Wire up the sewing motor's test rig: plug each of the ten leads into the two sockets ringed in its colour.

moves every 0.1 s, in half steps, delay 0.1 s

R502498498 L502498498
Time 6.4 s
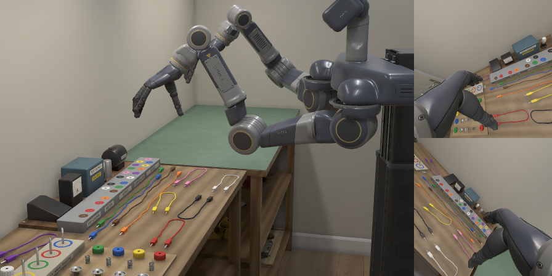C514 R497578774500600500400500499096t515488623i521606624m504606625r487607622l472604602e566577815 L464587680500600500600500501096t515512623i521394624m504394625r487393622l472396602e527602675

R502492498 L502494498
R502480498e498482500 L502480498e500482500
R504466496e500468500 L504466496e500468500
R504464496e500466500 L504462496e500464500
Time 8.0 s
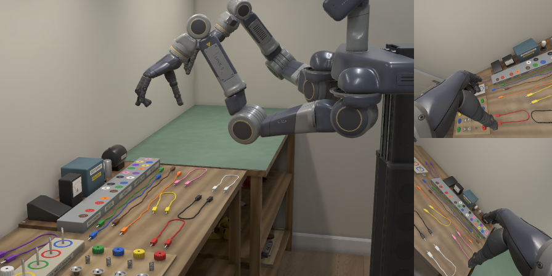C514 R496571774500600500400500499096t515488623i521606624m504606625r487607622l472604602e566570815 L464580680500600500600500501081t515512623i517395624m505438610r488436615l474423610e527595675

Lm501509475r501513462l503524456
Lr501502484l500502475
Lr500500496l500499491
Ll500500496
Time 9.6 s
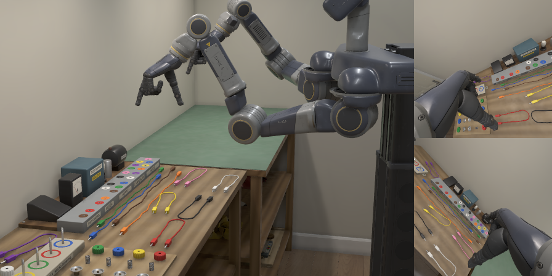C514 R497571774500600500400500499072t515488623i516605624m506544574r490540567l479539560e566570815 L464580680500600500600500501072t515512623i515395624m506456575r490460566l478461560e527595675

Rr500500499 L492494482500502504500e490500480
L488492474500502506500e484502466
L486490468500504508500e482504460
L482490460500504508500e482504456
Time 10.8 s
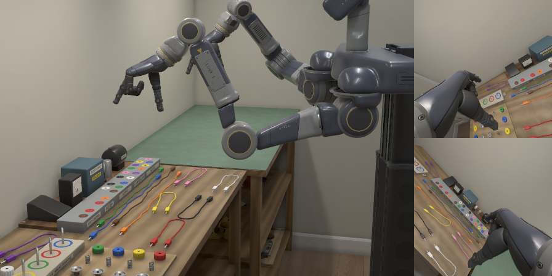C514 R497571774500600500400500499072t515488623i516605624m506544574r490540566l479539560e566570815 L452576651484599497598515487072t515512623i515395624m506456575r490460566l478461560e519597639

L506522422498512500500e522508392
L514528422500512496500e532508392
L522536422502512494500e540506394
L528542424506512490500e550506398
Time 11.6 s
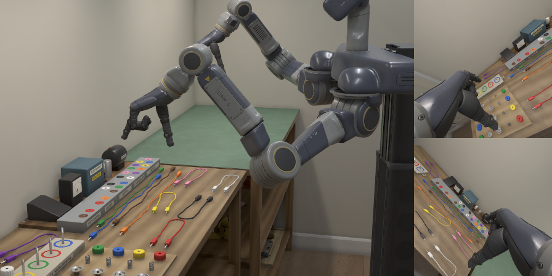C514 R497571774500600500400500499072t515488623i516605624m506544574r490540566l479539560e566570815 L461591620492600501596508473072t515512623i515395624m506456575r490460566l478461559e537601593

L560544444520504486500e578504436
L562542450522502486500e578502444
L562538454524502486500e580502452
L560532462524500488500e574502462
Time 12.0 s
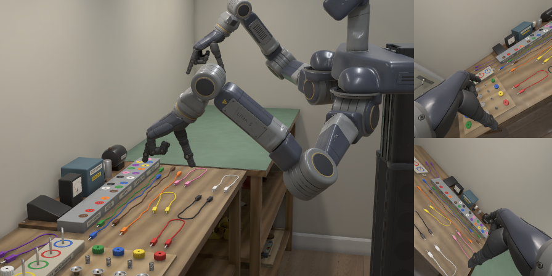C514 R497571774500600500400500499072t515488623i516605624m506544574r490540566l479539560e566570815 L476603607504598518595501470072t515512623i515395624m506456575r490460566l478461559e554602579

L556528468524498490500e570502470
L552522474522498492500e564502476
L548518478520496492500e556500482
L542514482520496494500e550502488
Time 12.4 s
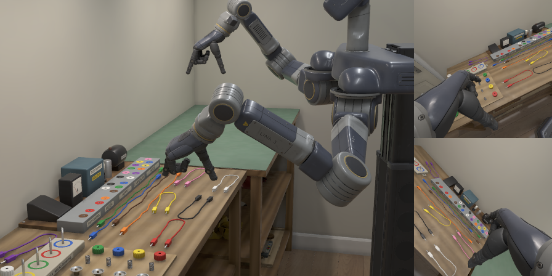C514 R497571774500600500400500499072t515488623i516605624m506544574r490540566l479539560e566570815 L488609601511593535596500472072t515512623i515395624m506456575r490460566l478461559e571603571

L536510486518496496500e542502492
L530506488514498496500e532500494
L522504492510498498500e522500496
L514502496506498498500e512500498
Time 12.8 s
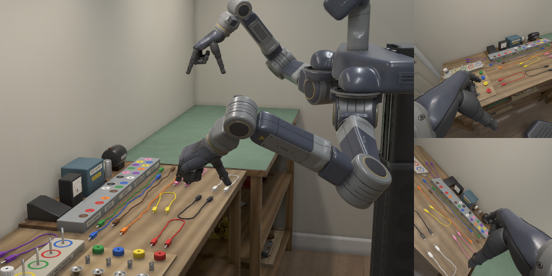C514 R497571774500600500400500499072t515488623i516605624m506544574r490540566l479539560e566570815 L494611598513588546597500474072t515512623i515395624m506456575r490460566l478461559e581603569

Le504498498
hold
hold
hold
hold
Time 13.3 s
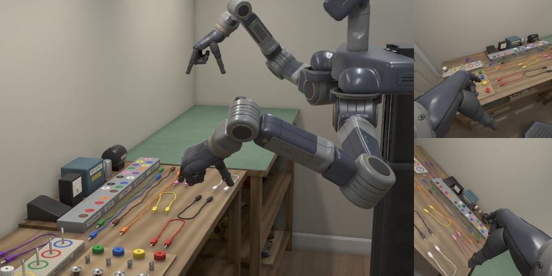C514 R497571774500600500400500499072t515488623i516605624m506544574r490540566l479539560e566570815 L496611598513587548597500475072t515512623i515395624m506456575r490460566l478461559e583603569

hold
hold
L504498500
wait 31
Re484512496
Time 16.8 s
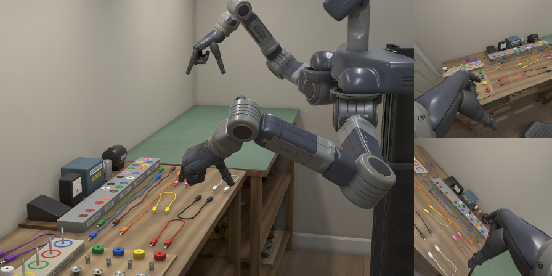C514 R497571774500600500400500499072t515488623i516605624m506544574r490540566l479539560e566570815 L496611598513587548597500475072t515512623i515395624m506456575r490460566l478461559e583603569

Re462534490
Re450544484
Re450540480
Re468526486
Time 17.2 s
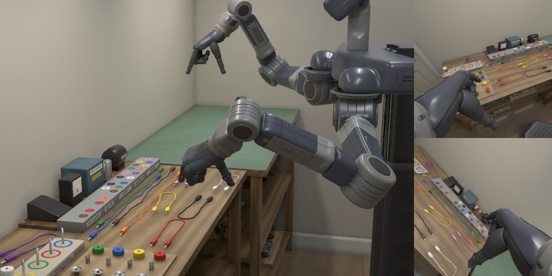C514 R497571774500600500400500499072t515488623i515605624m506544574r490540566l479539560e559576813 L496611598513587548597500475072t515512623i515395624m506456575r490460566l478461559e583603569

hold
hold
hold
B504495498
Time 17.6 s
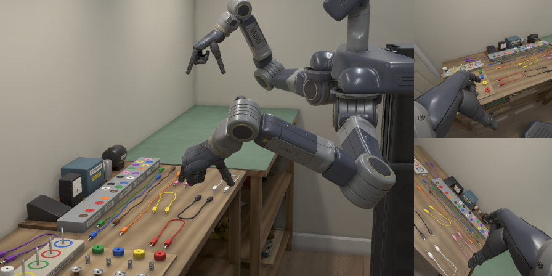C514 R497571774500600500400500499072t515488623i515605624m506544574r490540566l479539560e555579812 L496611598513587548597500475072t515512623i515395624m506456575r490460566l478461559e583603569

B512485495
B521473491
B529464487
B534458485
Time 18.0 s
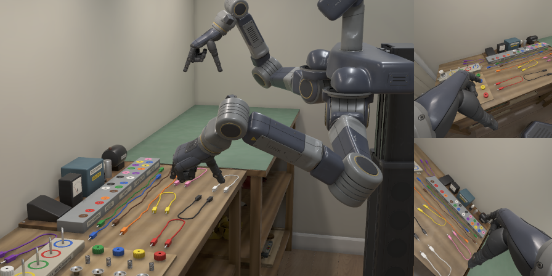C514 R494570780500600501400500501072t515488623i516605624m506544574r490540566l479539560e552579818 L491611604513586549596500473072t515512623i515395624m506456575r490460566l478461559e576603575

B535456484
B533458485
B528464488
B521474491
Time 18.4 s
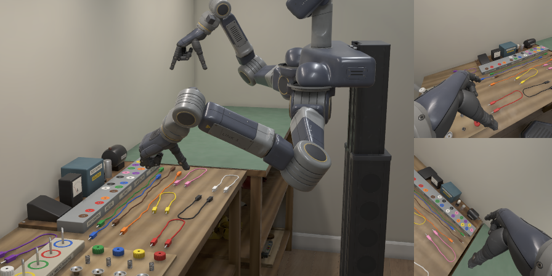C514 R480571810500600500400500506072t515488623i515605624m506544574r490540566l479539560e543579840 L468611634516587547595499468072t515512623i515395624m506456575r490460566l478461559e555603596

B511486495
hold
hold
hold
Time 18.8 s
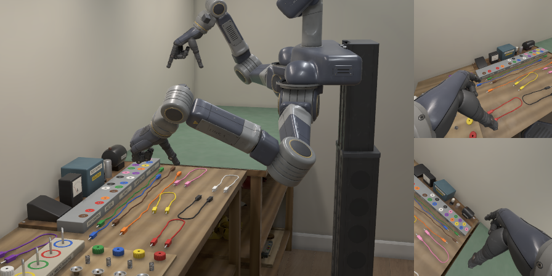C514 R478571816500600500400500507072t515488623i515605624m506544574r490540566l479539560e540579849 L464611641517587547594500467072t515512623i515395624m506456575r490460566l478461559e548603605

hold
hold
hold
hold
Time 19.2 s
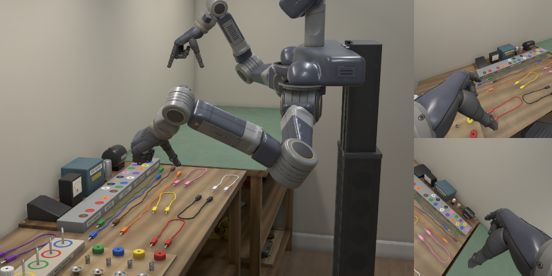C514 R478571816500600500400500507072t515488623i515605624m506544574r490540566l479539560e540579848 L464611640517587547594500467072t515512623i515395624m506456575r490460566l478461559e548603604

hold
hold
hold
hold
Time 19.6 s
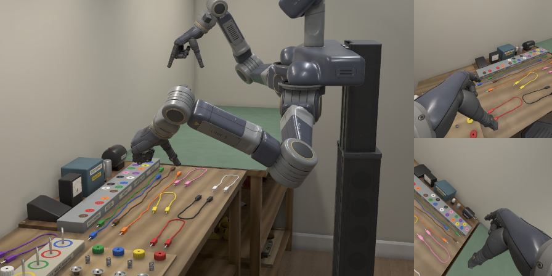C514 R478571815500600500400500507072t515488623i515605624m506544574r490540566l479539560e540579849 L464611640517587547594500467072t515512623i515395624m506456575r490460566l478461559e548603604

hold
hold
hold
hold
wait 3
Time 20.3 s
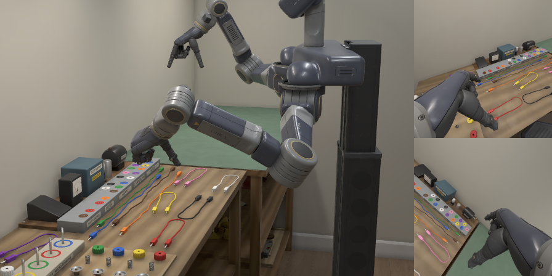C514 R478571816500600500400500507072t515488623i515605624m506544574r490540566l479539560e540579849 L464611640517587547594500467072t515512623i515395624m506456575r490460566l478461559e548603604

R504504502t500504501i500496501e504502502 L502502504t500496501i500509502
R508512502498496504500t500509502i500492502e520508508 L504508510t500488502i500513502
R520536506492490510500t500511501i500489501e554536520 L512524532502500500500t500489501i500516501e498506502
R536562512488484516500t500513500i500486500e590568526 L520540556506500498500t500487500i500512500e514538512
R558584520484478520500t500510500i500489500e622604516 L528550584506500498500t500490500i500511500e516558520
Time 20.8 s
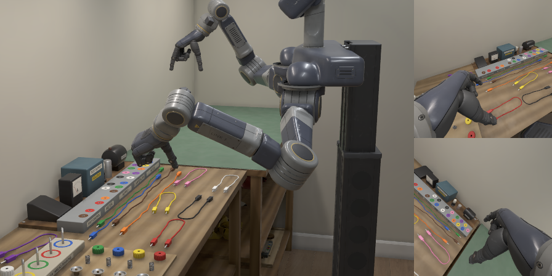C514 R480575816497600498400497504060t515496625i516597626m506544574r490540566l479539560e546583851 L464614643517586548594499467056t515502625i515408626m506456575r490460566l478461559e549605605

R572596524480474524500t500511500i500488500e622646488 L532556604506500498500t500489500i500512500e518558522
R576600524478472524500t500513500i500487500e606670452 L534552612506500498500t500488500i500512500e516552522
R572598522478472522500t500512500i500488500e582666420 L534548614506502498500t500489500i500512500e510548524
R556588516480474518500t500510500i500488500e548638410 L534546614506502500500t500490500i500507500e504544526
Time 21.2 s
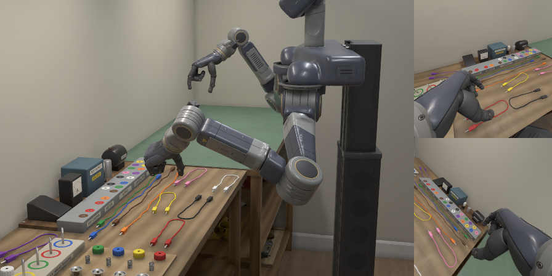C514 R493595820482597482403479487037t515510625i516581626m506544574r490540566l479539560e572613848 L471626664519583552594499467035t515489625i515423626m506456575r490460566l478461559e553617609

R540574510484478514500t500509500i500495500 L534544616506500500500t500491500i500506500e500542526
R524546506490484508500t500509500i500495500 L534542616506500498500t500494500i500502500e494540528
R512520502496492504500t500503499i500493499l500500499 L536542616506500498500t501488497i502516496m500500498r500500499l500500499e488538532
R504506502t502521494i503474492m500500498r500501498l500500498 L536544616504500498500t500498500i500502500m500500499r501500500l501500500
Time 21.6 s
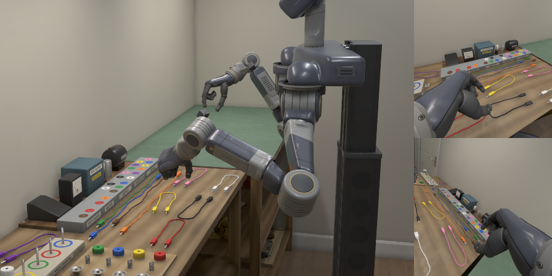C514 R502610822475591467409466475020t515522625i516571626m506544574r490540566l479539560e579635832 L478636691520581555594500466020t515478625i515430626m506456575r490460566l478461559e553626615

Rt500505499i500495499m501500500r500501500l500500499 L534546614506500498500t501491498i501509498r500500499
Rt501521494i502484494m500500498r500501498l500501499 L534552610506500500500t502477493i503519493m500500498r500500497l501499498
Rt499491503i498513504m500500501r500500501l500500501 L532556606506500500500t499501501i499496501m500500501r500500501l500500501
Ri498511503 L526562588506500498500r500500501l500500501e504540548
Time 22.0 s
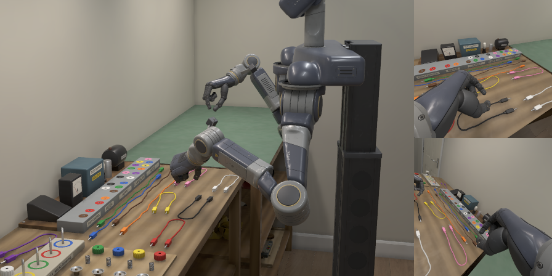C514 R502611822475591466410465474000t516535622i517556622m507544573r490541565l479539559e580636831 L485646716522578558594500466000t516465622i517444623m506456573r490460565l479461559e550636625

L520564564506500498500e514530536
L514556534
L506542512t500502500
L502524500
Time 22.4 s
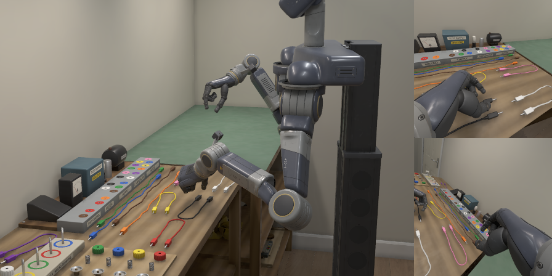C514 R502612823475591466410466474014t515527625i515566625m506544574r490540566l479539560e580636831 L490660732523576561594500465013t515473625i515434626m506456574r490460566l479461560e552643633

L500508498
L500502498
R502500498
hold
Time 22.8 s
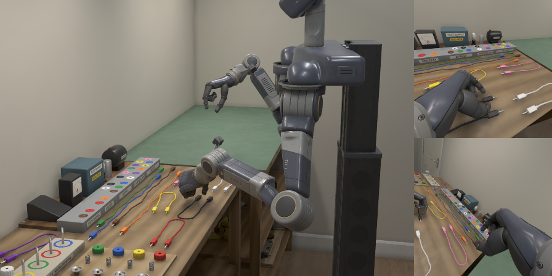C514 R502611822475591466410466474015t515526625i515567625m506544574r490540566l479539560e580636831 L490663732522576561594500466014t515474624i515433626m506456574r490460566l479461560e553644634

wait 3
R502498498
R504496498 L502500496
hold
hold
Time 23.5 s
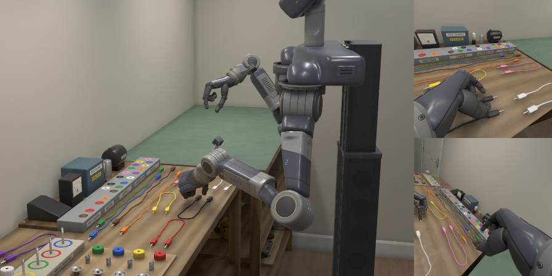C514 R503611822475591466410466474015t515526625i515567625m506544574r490540566l479539560e580636831 L490663732522576561594500466014t515474624i515433626m506456574r490460566l479461560e553644634

hold
R502500498 L502500500
L500504504t500498500i500502500
L498512508502502500500i499501500
R502498498 L498518512502504500500i500501500
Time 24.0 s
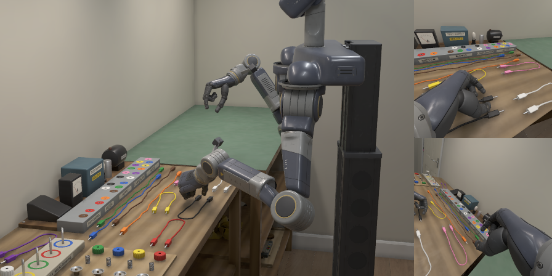C514 R503611822475591466410466474015t515526625i515567625m506544574r490540566l479539560e580636831 L489664733523576561594500465013t515473624i515434626m506456574r490460566l479461560e553644634

L500520508t500499500
L500518502
L502512500
L502506498
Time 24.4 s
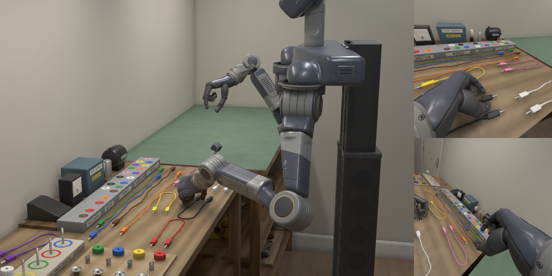C514 R503611822475591466410466474015t515526625i515567625m506544574r490540566l479539560e580636831 L489668734524575562593500464011t515472624i515434626m506456574r490460566l479461560e552644635

hold
hold
Lt499496500i500505500
Lt499495500i500506500
Li500506500
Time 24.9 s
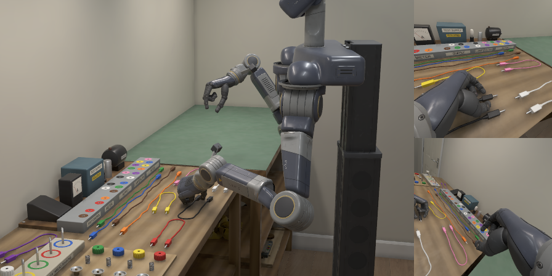C514 R503611822475591466410466474015t515526625i515567625m506544574r490540566l479539560e580636831 L489668734524575562593500464011t516471625i516435626m506456574r490460566l479461560e553644635

Lt499495500i501507500
Lt499495500i501507500
Lt499495500i501507500
Lt499493498i501508497
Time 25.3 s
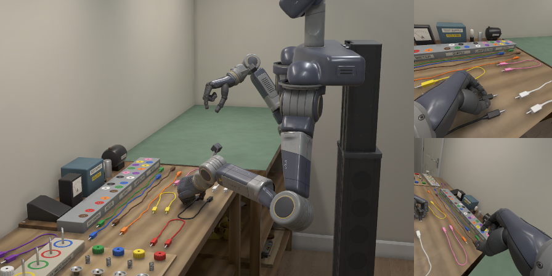C514 R503611822475591466410466474015t515526625i515567625m506544574r490540566l479539560e580636831 L489668734524575562593500464003t516467625i516442627m506456574r490460566l479461560e553644635

Lt500482493i503518492m500500497r500500497l500500498
Lt502472487i505527485
Lt502470486i505528485m500500497r500500497l501500497
Lt502470486i505529485m500500497r500500497l501499497
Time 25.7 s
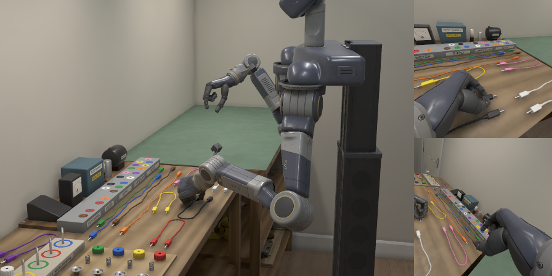C514 R503611822475591466410466474015t515526625i515567625m506544574r490540566l479539560e580636831 L489668734524575562593500464000t517465625i517444626m506456572r490460564l479461558e553644635

Lm500500497r500500497
Lt502471487m500500497r500500497l500500498
Lm500500497r500500497l500500498
hold
Lm500500497r500499497l500499498
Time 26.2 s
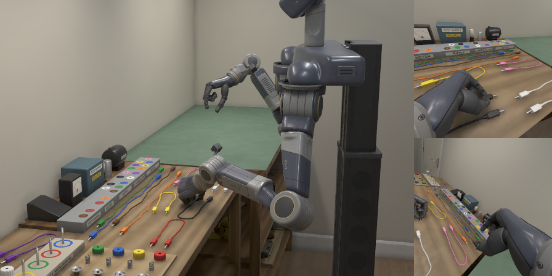C514 R503611822475591466410466474015t515526625i515567625m506544574r490540566l479539560e580636831 L489668734524575562593500464000t517465624i516444626m506456567r490460559l479460554e553644635

hold
Lm500500497l500499498
hold
Lm500499498r500499499l500499499
L502498498
L502494500
L500478500496502502500t502474489i505527487r499498499
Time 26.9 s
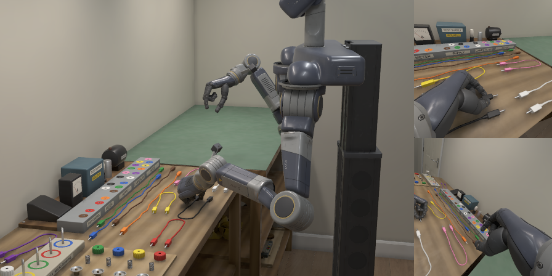C514 R503611822475591466410466474015t515526625i515567625m506544574r490540566l479539560e580636831 L489668734524575562593500464000t516464624i516444626m506455563r490458556l478458551e553644635

L502462504492508504500t501482493i503519492m500500499l500500499
L504450508484516508500t500486496i502515495
L502444514476524512500
L500446522470532518500t501486495
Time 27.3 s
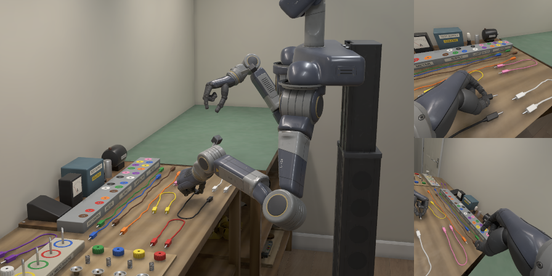C514 R503611822475591466410466474015t515526625i515567625m506544574r490540566l479539560e580636831 L489661735525580555591500458001t516465624i516443626m506455562r490457556l478458551e546643635

L500448530470534520500e370436512
L496454536470534522500
L490458540470536526500
L484462542474536528500
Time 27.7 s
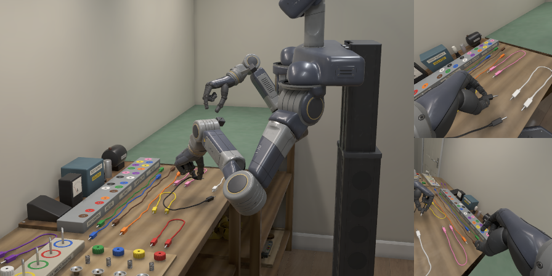C514 R502611822475591466410466474015t515526625i515567625m506544574r490540566l479539560e580636831 L488651740523593528578500437001t515465624i516443626m506455562r490457555l478458550e519631638

L476466544476534530500
L464472544478534532500t502484495i503517493
L452476544478534532500
L440478544482534534500t503481494i504519492
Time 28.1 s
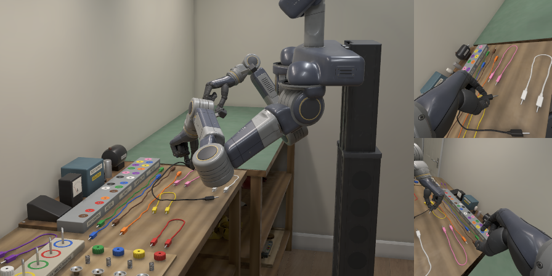C514 R503611822475591466410466474015t515526625i515567625m506544574r490540566l479539560e580636831 L481644749505600504558501418001t515465624i516444626m506455562r490457555l478458550e500615650

L432482544484536536500t503478492i504521491e468450544
L422488540486536536500t503475490i503524489e474452542
L414492538490534538500t504473488i501527486
L408498536492534540500t505470486i505530484
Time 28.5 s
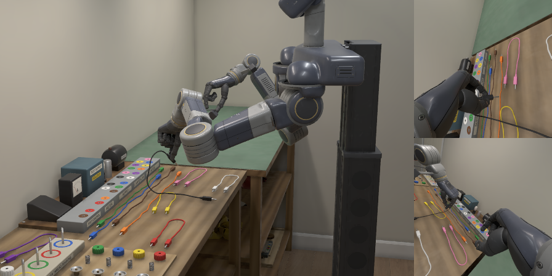C514 R503611822475591466410466474015t515526625i515567625m506544574r490540566l479539560e580636831 L465640759478597493533500406000t515465624i517444626m506455562r490457555l478458550e492604661

L404502532494534540500i506529485
L406506528498534540500e496494522
L410512524500534540500
L420516518502536540500
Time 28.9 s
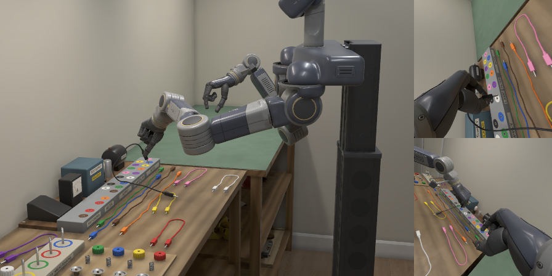C514 R503611822475591466410466474015t515526625i515567625m506544574r490540566l479539560e580636831 L443640767449586497507501400000t516464624i516444626m506455562r490457555l478458550e490600668

L430522514504534538500
L448530508506528532500
L464536502506522526500
L482536498504514518500t504474489i506527487
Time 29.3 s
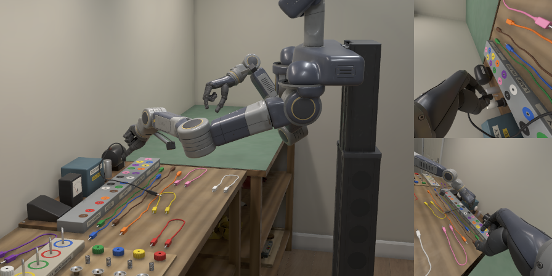C514 R503611822475591466410466474015t515526625i515567625m506544574r490540566l479539560e580636831 L426644772429569514482501402000t516464624i516444626m506455562r490457555l478458550e491605671

L494532498502506508500t503482493i504519492
L500520498t502487495i503515494
L502508498
Li496516493
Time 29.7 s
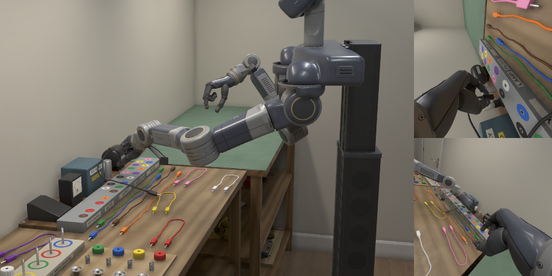C514 R503611822475591466410466474015t515526625i515567625m506544574r490540566l479539560e580636831 L423650772425563520476501403000t516464624i523444626m506455562r490457555l478458550e493610672

Lt503485495i499515494
hold
hold
hold
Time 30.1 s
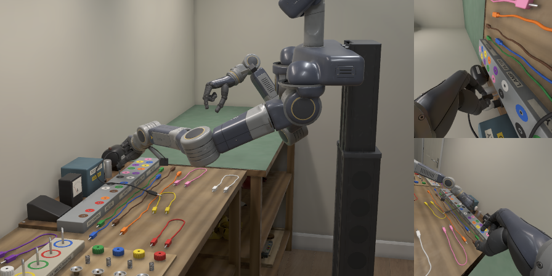C514 R503611822475591466410466474015t515526625i515567625m506544574r490540566l479539560e580636831 L423651772425563520476501403001t517465624i516444626m506455562r490457555l478458550e493610672

L506502498498500502500
L508506498496502502500
L506508498
L504506498
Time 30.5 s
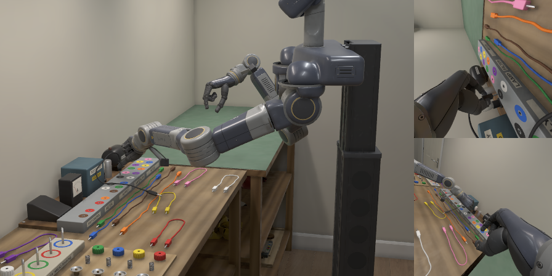C514 R503611822475591466410466474015t515526625i515567625m506544574r490540566l479539560e580636831 L423651772425563519476500403001t518465624i516444626m506455562r490457555l478458550e493610672

L502508498
L502510498
Le498496502
Lt500485496i502514495
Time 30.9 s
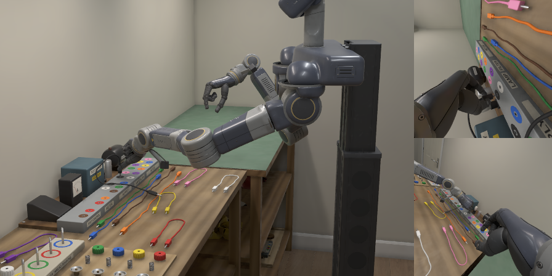C514 R503611822475591466410466474015t515526625i515567625m506544574r490540566l479539560e580636831 L424654772425563519475499403001t518465624i516444626m506455562r490457555l478458550e494611672

hold
hold
hold
L500502498494498486500t501483494i503518493m500500501l501500501
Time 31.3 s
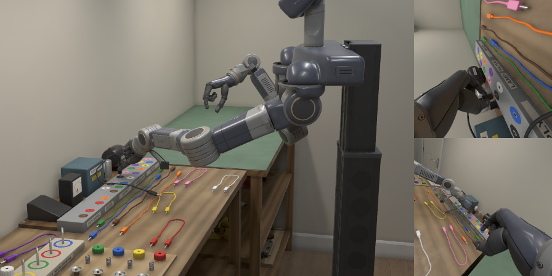C514 R503611822475591466410466474015t515526625i515567625m506544574r490540566l479539560e580636831 L424654772425563519475499403001t517465625i516443626m506455562r490457555l478458550e493610672

L498506498486498472500t502478491i504523490
L496508498484500468500t503477490i505524489
L496510496486500468500t503477491i505525489
L498512492490498480500t502475490i505528487
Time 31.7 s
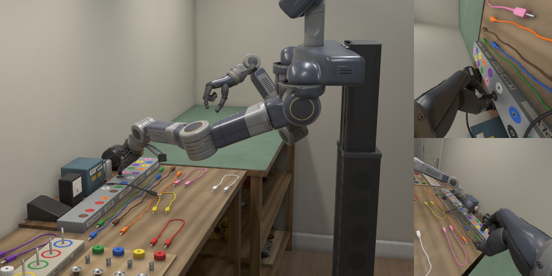C514 R503611822475591466410466474015t515526625i515567625m506544574r490540566l479539560e580636831 L423655772436576513475496403000t517464624i516443626m506455563r490457556l478458551e492607679

L502518488t503470486i507532483
L500522484t504466483i508536480
L500526482t505462479i509540475
L498528480t507459476i510544471
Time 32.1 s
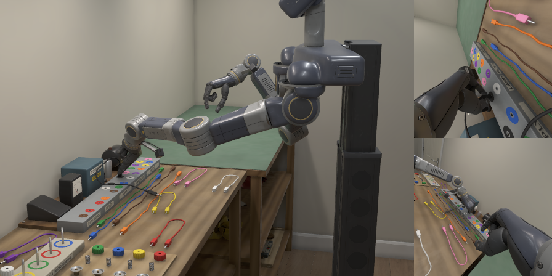C514 R503611822475591466410466474015t515526625i515567625m506544574r490540566l479539560e580636831 L423657772443581510475495403000t516464624i516443626m506455563r490457556l478458551e492605683

L498532480t508456473i512547466
L498530482t508457473
L498528484
L498526488496500498500t509462475
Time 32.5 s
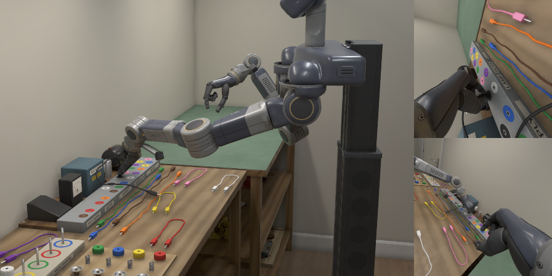C514 R503611822475591466410465474015t515526625i515567625m506544574r490540566l479539560e580636831 L423658771442581511475495403000t513457622i515437627m506455563r490457556l478458551e492607682

hold
hold
Lt507472484i509545478
L500522494t503490496i503517496
L502516498t500501500i500499500
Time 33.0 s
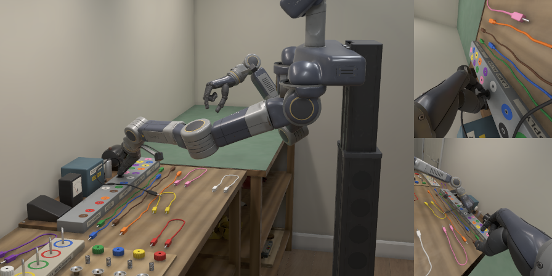C514 R503611822475591466410465474015t515526625i515567625m506544574r490540566l479539560e580636831 L423659770443581511475496403000t511455621i515435627m506455563r490457556l478458551e492607682

L502510502498500500500t501501500i500497500
L502498506t501502500i500496500
L506490508t501498499i500498500
L512480506500500502500t500503499i499494499m500500501r500500501
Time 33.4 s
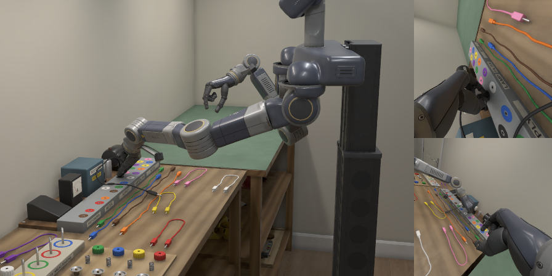C514 R502611822475591466410466474015t515526625i515567625m506544574r490540566l479539560e580636831 L423659771443582511475496403000t511460622i515434627m506455563r490457556l478458551e492607682

L518470502t502509501i500498499m500499503r500500503l500500503
L526456498t503511501i500500499m500501507r500502505l501502505e490476474
L534444492t504512502m500501504r500503507l500501503
L540432486t502505501i500503499m500501506r500502505l501502505
